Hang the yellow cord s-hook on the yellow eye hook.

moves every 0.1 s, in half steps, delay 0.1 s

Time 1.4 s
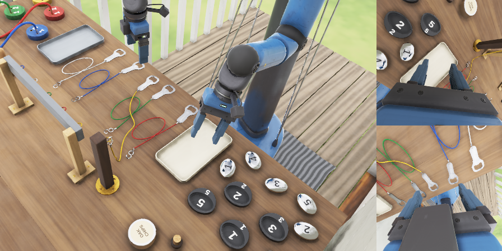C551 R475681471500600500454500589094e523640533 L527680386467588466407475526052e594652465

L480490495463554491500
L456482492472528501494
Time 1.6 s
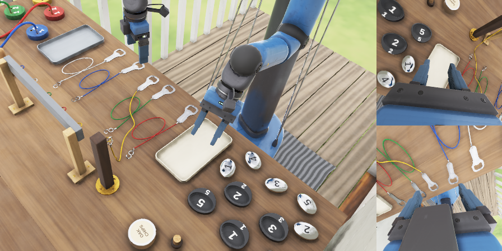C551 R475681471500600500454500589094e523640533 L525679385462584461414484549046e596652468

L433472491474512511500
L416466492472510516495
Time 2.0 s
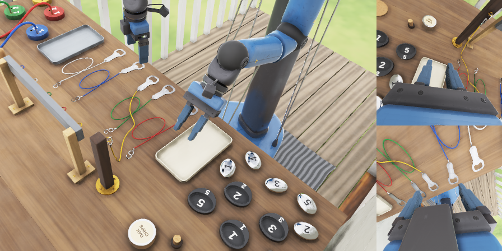C551 R475681471500600500454500589094e523640533 L508672383451570449421488560035e593652466

L410460492468508517500
L413462492468508517496
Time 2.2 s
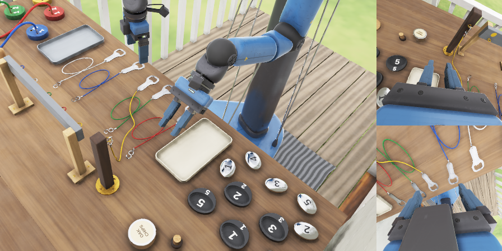C551 R475681471500600500454500589094e523640533 L498668382445560443423490563029e590652465

L422466488470508516500
L430472485468506514500
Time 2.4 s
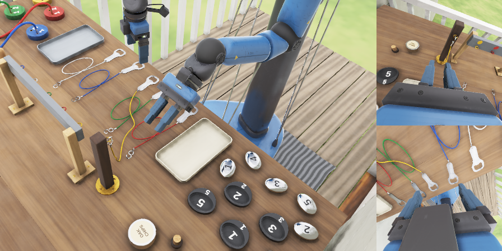C551 R475681471500600500454500589094e523640533 L489664381440550438426493567025e588651464

L445482486471506514500
L465490488478504512500
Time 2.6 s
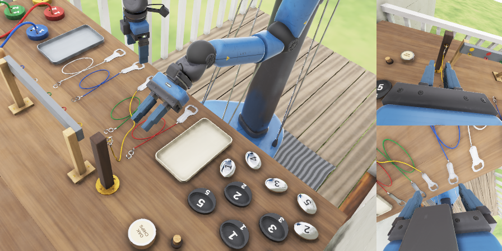C551 R475681471500600500454500589094e523640533 L482662380436540434428497569025e585651463

L482496490485502508500
L490498493490502505500
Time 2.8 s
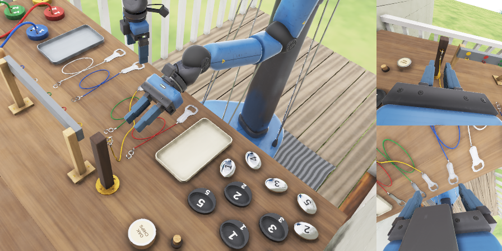C551 R475681471500600500454500589094e523640533 L480662378434534433428499570025e585651463

L496498496494500503500
hold
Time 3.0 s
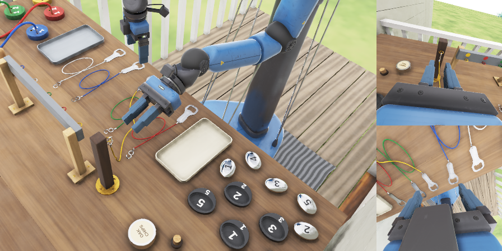C551 R475681471500600500454500589094e523640533 L479661378434531432428500570025e584650463

hold
L499502499
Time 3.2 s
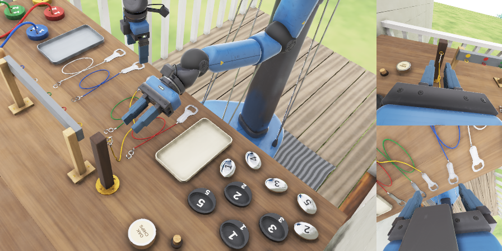C551 R475681471500600500454500589094e523640533 L479661378434531432428500570025e584650463

L488512489
L476520479500502500496
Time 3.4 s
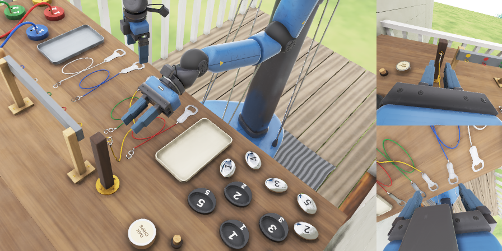C551 R475681471500600500454500589094e523640533 L478662377434531432428500570025e583650462

L469526469
L464526465500500500495
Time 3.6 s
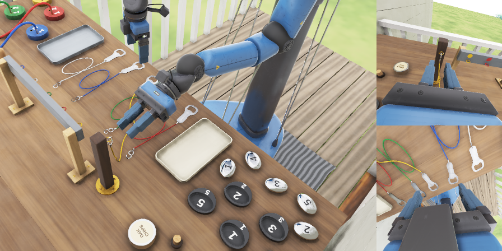C551 R475681471500600500454500589094e523640533 L475665374433531432429500570021e580649459

L467522471
L476514479
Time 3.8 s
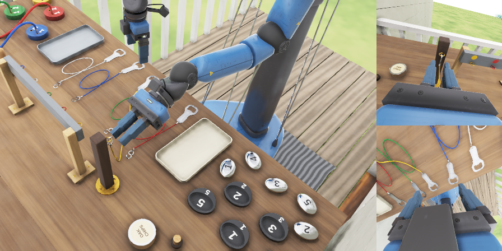C551 R475681471500600500454500589094e523640533 L471668370433531432429500570020e576647456

L486506485
L494502492
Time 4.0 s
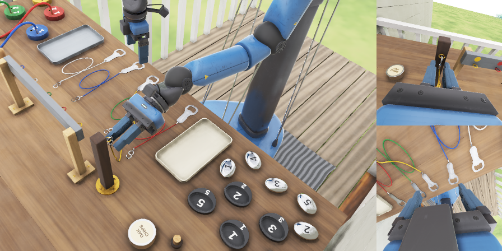C551 R475681471500600500454500589094e523640533 L469669368433531432429500570020e574646454

hold
hold
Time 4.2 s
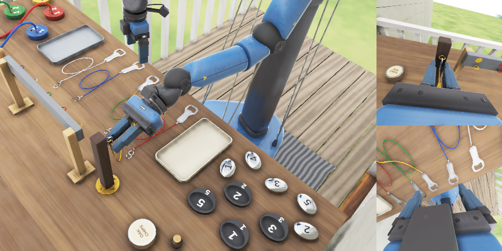C551 R475681471500600500454500589094e523640533 L469669368433531432429500570020e573646454

L500500500500500500479
hold
hold
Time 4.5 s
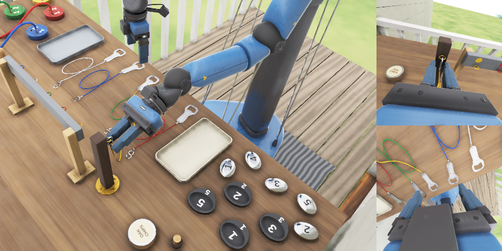C551 R475681471500600500454500589094e523640533 L469669368433531432429500570020e573646454

hold
hold
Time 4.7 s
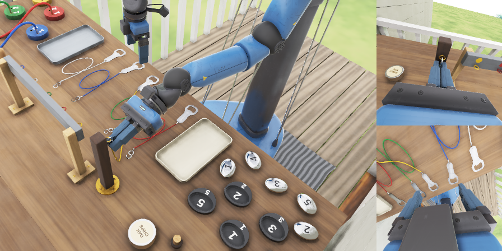C551 R475681471500600500454500589094e523640533 L469669368433531432429500570003e573646454

hold
hold
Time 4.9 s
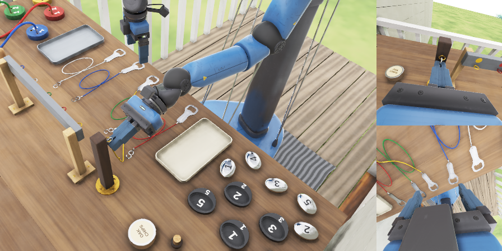C551 R475681471500600500454500589094e523640533 L469669368433531432429500570002e573646454

hold
L500496503
L499492504
L500490503
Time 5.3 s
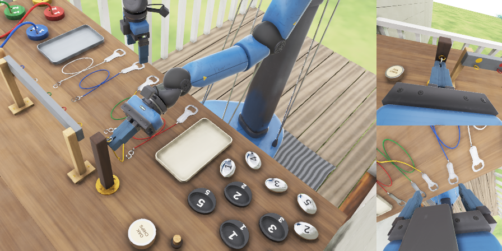C551 R475681471500600500454500589094e523640533 L469669368433531432429500570002e573646454

L503490503
L506494505
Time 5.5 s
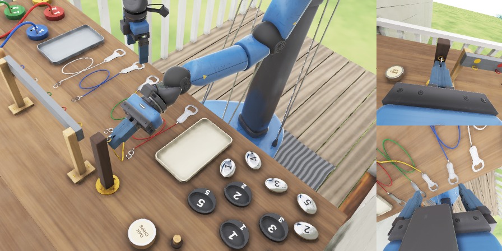C551 R475681471500600500454500589094e523640533 L469668368433531432429500570002e573646454

L507494507
L506492508
